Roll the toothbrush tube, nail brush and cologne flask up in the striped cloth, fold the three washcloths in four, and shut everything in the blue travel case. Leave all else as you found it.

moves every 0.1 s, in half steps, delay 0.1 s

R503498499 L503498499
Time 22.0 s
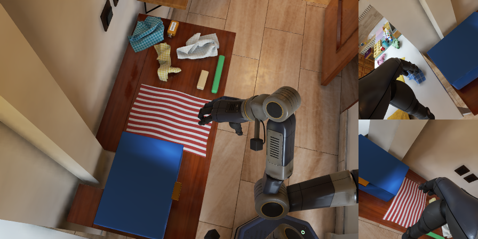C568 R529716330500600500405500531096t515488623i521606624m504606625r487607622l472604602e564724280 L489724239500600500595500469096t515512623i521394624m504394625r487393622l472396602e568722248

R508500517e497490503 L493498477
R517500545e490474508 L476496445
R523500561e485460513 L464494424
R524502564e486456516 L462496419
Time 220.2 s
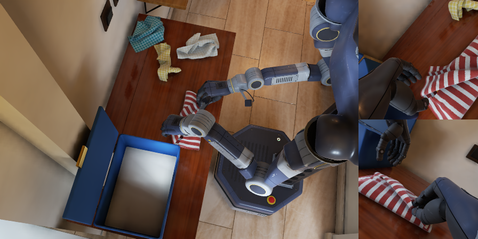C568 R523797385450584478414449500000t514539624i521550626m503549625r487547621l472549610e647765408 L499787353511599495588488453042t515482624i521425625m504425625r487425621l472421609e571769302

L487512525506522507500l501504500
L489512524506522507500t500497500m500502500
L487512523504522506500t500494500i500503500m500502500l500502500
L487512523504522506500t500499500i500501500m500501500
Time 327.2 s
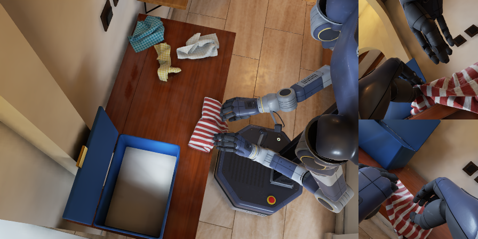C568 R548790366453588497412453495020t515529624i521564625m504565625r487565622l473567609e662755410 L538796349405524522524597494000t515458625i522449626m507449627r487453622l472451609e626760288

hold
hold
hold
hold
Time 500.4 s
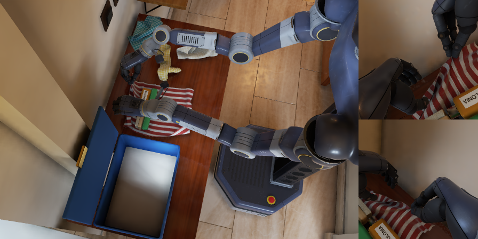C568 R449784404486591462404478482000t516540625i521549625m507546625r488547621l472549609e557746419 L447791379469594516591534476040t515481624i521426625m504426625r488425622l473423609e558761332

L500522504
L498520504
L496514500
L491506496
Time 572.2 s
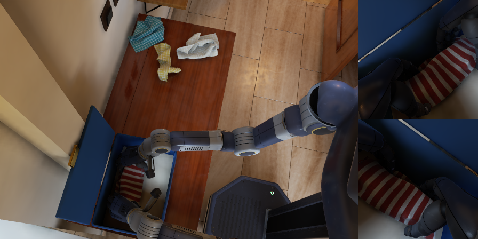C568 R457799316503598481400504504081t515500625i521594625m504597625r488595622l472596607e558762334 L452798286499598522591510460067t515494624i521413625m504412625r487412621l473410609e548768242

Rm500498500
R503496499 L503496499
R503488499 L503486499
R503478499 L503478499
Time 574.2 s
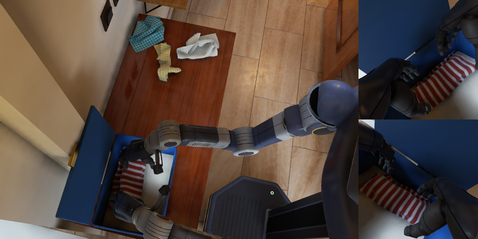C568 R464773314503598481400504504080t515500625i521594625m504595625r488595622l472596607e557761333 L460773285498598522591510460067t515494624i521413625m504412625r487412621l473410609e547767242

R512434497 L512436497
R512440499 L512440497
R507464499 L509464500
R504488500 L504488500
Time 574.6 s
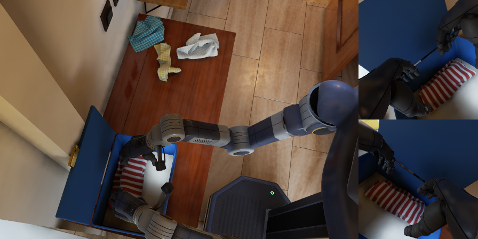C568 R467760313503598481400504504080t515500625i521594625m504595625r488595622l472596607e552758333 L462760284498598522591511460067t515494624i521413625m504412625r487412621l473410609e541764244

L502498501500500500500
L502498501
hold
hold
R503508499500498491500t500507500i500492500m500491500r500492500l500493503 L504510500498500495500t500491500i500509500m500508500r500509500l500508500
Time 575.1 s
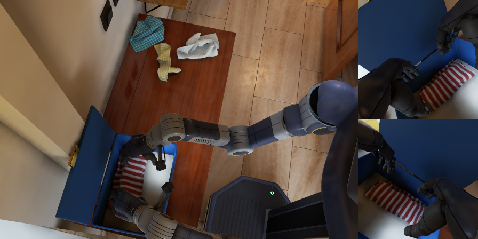C568 R467760313503598481400504504080t515500625i521594625m504595625r488595622l472596607e551757333 L462759284498598522591510460067t515494624i521413625m504412625r487412621l473410609e541764245

R504516500499494484500t500510500i500488500m500488500r500488500l500489503 L507520499496498489500t500488500i500512500m500512500r500512500l500512500
R506520501499494482500t500510500i500489500m500488500r500488500l500489502 L507522499495498487500t500488500i500512500m500512500r500512500l500511500
R506520501500494480500t500510500i500489500m500488500r500488500l500488500 L507520499495500487500t500490500i500512500m500512500r500512500l500511500
R507520499500494480500t500509500i500488500m500488500r500488500l500490500 L508520497494500489500t500490500i500512500m500513500r500512500l500512500
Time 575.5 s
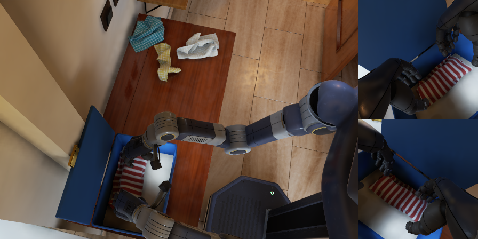C568 R468764313515597481401516501058t515509625i521583626m504582625r488582622l472584610e549755333 L463764284506598519592502461043t515482624i521425625m504424626r487424622l473423609e540763245

R506520501499496482500t500509500i500488500m500488500r500488500l500489500 L508522497494498489500t500491500i500512500m500513500r500512500l500511500
R506522501499496482500t500509500i500487500m500488500r500488500l500488500 L507522499495498487500t500490500i500512500m500512500r500512500l500511500
R506520501500494480500t500510500i500487500m500488500r500488500l500489500 L507522499495500487500t500489500i500506500m500506500r500505500l500505500
R504520500500494480500t500511500i500488500m500488500r500489500l500488500 L507522499495500487500t500497499i500502499m500501499r500504500l500505500
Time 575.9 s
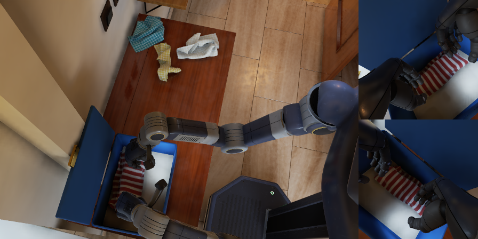C568 R469769313531593481405530497032t515520625i521567626m504567625r488567622l472569609e545752333 L465769283516598515592491462016t515471625i521440626m504440626r487439622l473437610e539763245

R505522498499494482500t500512500i500493500m500495500r500494500l500494500 L507522499494500489500t501492497i500506498m500504498
R507526499t500507500i500498500m500499500r500496500l501496500 L507524499496500494500t500497500i500502500m500502500
R506528501499500497500t501509497i500494498m500497499 L507528499t501494499i500502500m500502500
R506530501t500504500i500499500m500498500 L507530499t501485495i500506498m500503499
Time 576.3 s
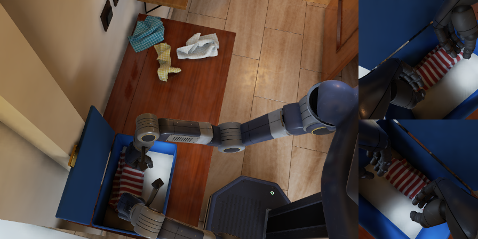C568 R470774313541590482409540493012t515532625i521558626m504560625r488559622l472561610e543750333 L466774283523597511591483462006t515464624i521444625m504443625r487442622l473440609e539763246

R504530500t501508498i500496499m500498500l500499500 L507530499t500501500i500499500m500500501
R504530500t501515495i499493497m500498498 L505530498t500497499i500502499m500501499
R504530500t500499500i500501500m500499500 L505530498t500499500m500501500
R504530500t499495502i500504501m500500501 L505530498t501491497i500506498m500503498
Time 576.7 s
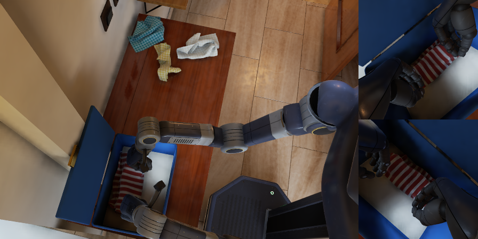C568 R471781313541589482409541494000t516543622i521553624m504556624r488558622l473560610e545752333 L467781283522597511591483462000t516459622i521445624m504444625r487442622l473440609e542765244

R505530498 L507530499t501491497
R505530498 L506530501t499507503i500497502m500497501
R504528500 L506530501
R504526500 L504528500
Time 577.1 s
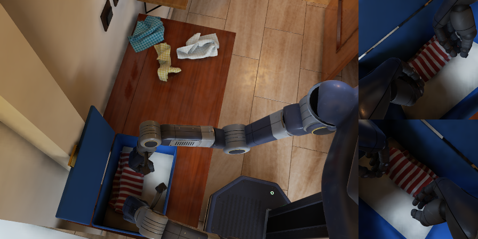C568 R472788313541589482409541494006t515536624i521557625m504557626r488558622l473560610e548755333 L468788282522597512591483462000t515459623i521445625m504444624r487442622l473440609e546767243

R504526500 L503524499i500499500
R502526501 L503522499
R502524501 L503524499
R502524501 L502524501
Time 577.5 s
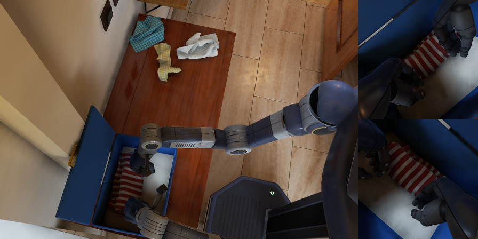C568 R472794313541589482409541493006t515536625i521557625m504557626r488558622l473560610e549756333 L468794282522597512591484462006t515464625i521443625m504442625r487442622l473440609e548768242

R503524499 L502522501
R503524499 L502524501
R502524501m500502500 L503524499
R502518501 L501512498
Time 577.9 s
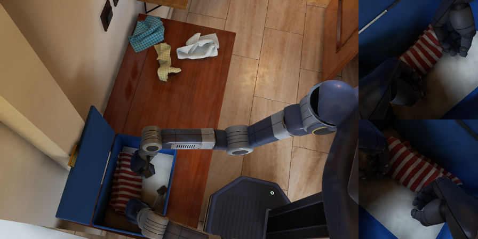C568 R472799313540590482409540494005t515536625i521557625m504555625r488557622l473560610e551757333 L468800282522597512591484462006t515464625i521443625m504442625r487442622l473440609e550768241

Rm500505501
R504514500 L497502501
Rm500507502r499501500
Rr499502500
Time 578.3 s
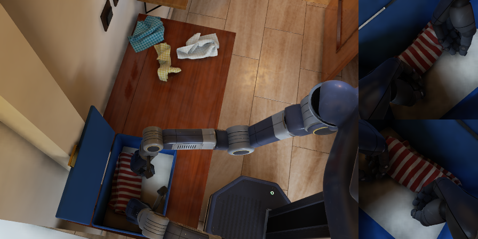C568 R471799313539591482408538494004t515536625i521557625m504554624r488557622l473560610e551757333 L468801282522597512591484462006t515464625i521443625m504443625r487443621l473440609e550768241

Rm499508502 Lr500499500
R502512501m499508502 L496500500m500499501
R497512503r500501500 L490500502
R494512504m499507502 L488500503
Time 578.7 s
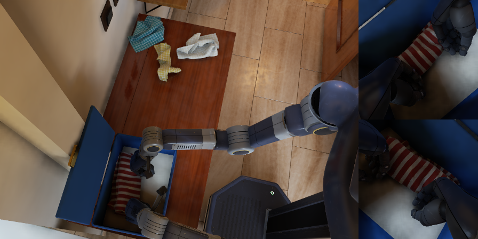C568 R471799313538591482408538494006t515536625i521557625m504556625r487559622l473560610e551757333 L468801282522597511591484462006t515464625i521443625m504443625r487442621l473440609e550768241

R496512505m499507502r501499500 L488500503
R497512503 L490500502
R497514503 L490500502m499498502
R496514505 L489500504
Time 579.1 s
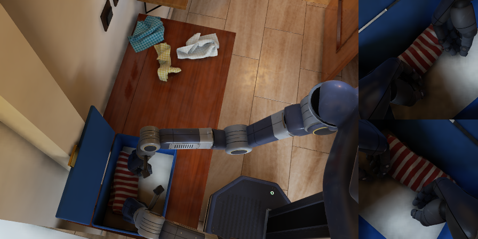C568 R469799313538591482408538494006t515536625i521557625m504558625r488558622l473560610e549756333 L465801283522597512591484462006t515464625i521443625m504444625r487442621l473440609e548767242

R496514505 L489502504m500497501
R494514504 L488502501
R494514504 L488502501m500496501
R502500501500500500500 L502500501
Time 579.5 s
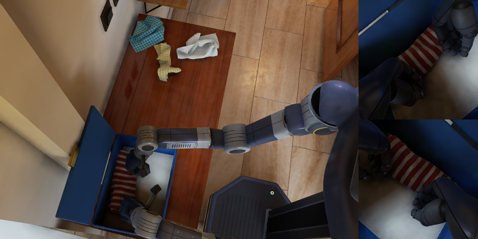C568 R467799314538591482408538494005t515536625i521557625m504555625r488558622l473560610e547754333 L463801283522597512591484462006t515464625i521443625m504443625r487442621l473440609e546766243

hold
R502502501 L506502501
Lm500498501
hold
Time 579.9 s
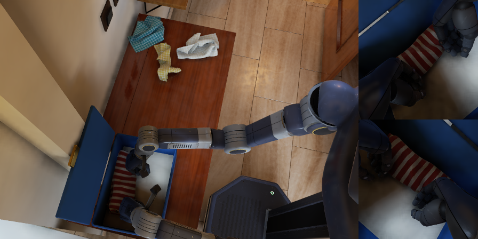C568 R467799314537591483407537494007t515536625i521557625m504558625r488558622l473560610e548755333 L463801283522597512591484462006t515464625i521443625m504442625r487442621l473440609e546767242

hold
hold
Rm500505501 Lm500499501
Rm500504501
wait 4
Rm500503501 Lm500499501
R502502501
R506494501500500496500 L504494500501500498500
R513486499 L510484498m500499500
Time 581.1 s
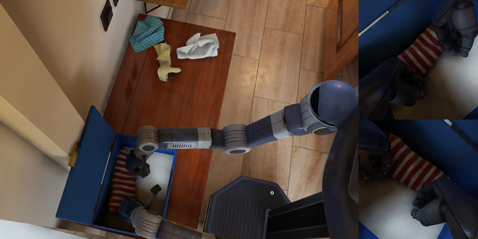C568 R467799314537591482407537494007t515536625i521557625m504558625r488558622l473560610e548755333 L463800283522597512591484462006t515464625i521443625m504442626r487442621l473440609e546767242

R516478499498500495500 L510476498501500498500
R519474498498500495500m500498499 L510472498m500501499
R513456499500502504500m500497499 L507454499501500503500
R506436501500504515500m500497499 L503434499503498508500
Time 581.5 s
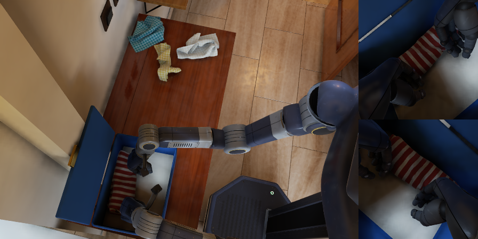C568 R470795314541590482409540493008t515536625i521557625m504561626r488558622l473560610e548755333 L465796283523597512591483462007t515464625i521443625m504442626r487442621l473440609e546767242

R502426501500504520500m500498500 L502422501503498512500
R502428501500504520500 L503424499503498512500
R504452502501502513500 L503448499503498508500
L500480500
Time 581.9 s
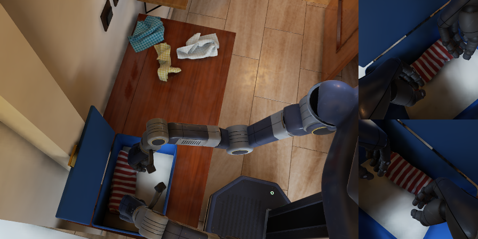C568 R470780314527594481404527497006t515536625i521557625m504558626r488558622l473560610e551757333 L465781283515598514592491463006t515464625i521443625m504442625r487442621l473440609e545766243

R500498500
hold
hold
hold
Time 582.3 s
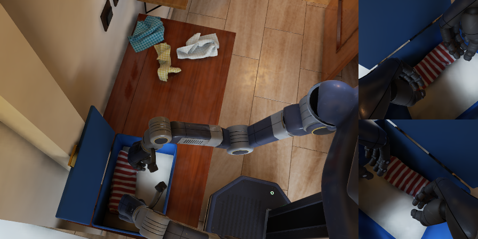C568 R470778314525595481403525497006t515536625i521557625m504558626r488558622l473560610e551757333 L464778283514598515593492463006t515464625i521443625m504442625r487442621l473440609e544766243

R505464504500502509500 L503466499502500505500
R503430508500504515500 L503432499504498511500
R504420511501504518500 L502418501505496513500
R505426509501504518500 L502426501503498512500
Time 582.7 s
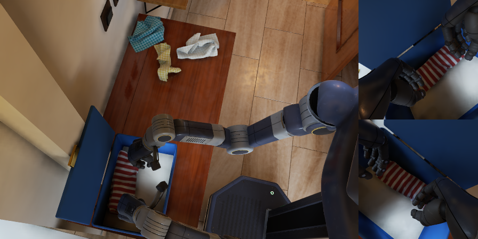C568 R470771314519596481402519498006t515536625i521557625m504558626r488558622l473560610e551757334 L464771283510598517593497464006t515464625i521443625m504442625r487442621l473440609e542765244

R504456506 L502456501503500508500
R501486503499500502500 L501486498
L501498498
hold
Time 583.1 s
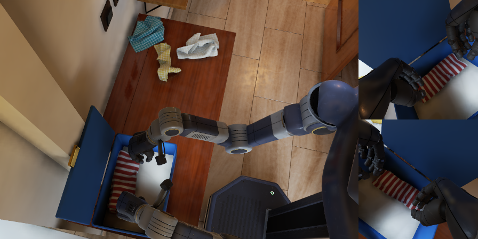C568 R470761316511597480401511500006t515536625i521557625m504558626r488558622l473560610e550756334 L464761283504598519594503465006t515464625i521443625m504442625r487442621l473440609e540763245

R503498499
B500494500
B500485500
B500474500
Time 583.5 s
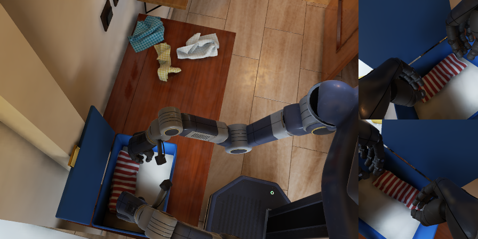C568 R470761316512597481401512500006t515536625i521557625m504558626r488558622l473560610e550756335 L464761283504598520594503465006t515464625i521443625m504442625r487442621l473440609e540763246

B500464500
B500455500
B500448500
B500442500
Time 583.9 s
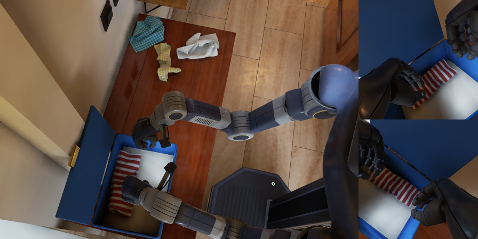C568 R473761331512597481401512500006t515536625i521557625m504558626r488558622l473560610e553756349 L467761298504598519594503465006t515464625i521443625m504442625r487442621l473440609e543763261

B500438500
B500436500
B500436500
B500437500
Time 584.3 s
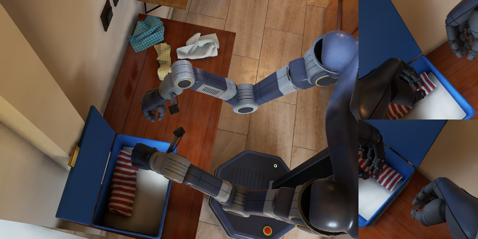C568 R479761358511597480401512500006t515536625i521557625m504558626r488558622l473560610e559756376 L473761325504598519594503465006t515464625i521443625m504442625r487442621l473440609e550763287

B500440500
B500445500
B500452500
B500460500
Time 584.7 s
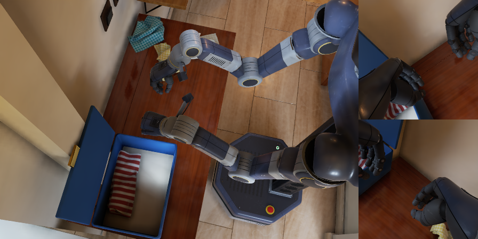C568 R486761385511597480401512499006t515536625i521557625m504558626r488558622l473560610e565756402 L480761352504598519594503465006t515464625i521443625m504442625r487442621l473440609e556763313

B500468500
B500478500
B500489500
hold
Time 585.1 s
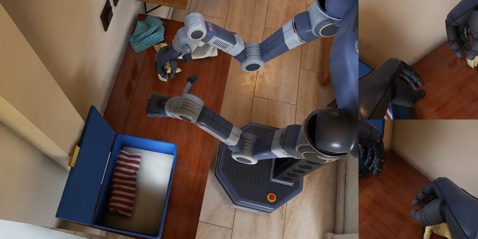C568 R489761399511597480401512499006t515536625i521557625m504558626r488558622l473560610e569756417 L483761367504598519594503465006t515464625i521443625m504442625r487442621l473440609e559763328

hold
hold
hold
hold
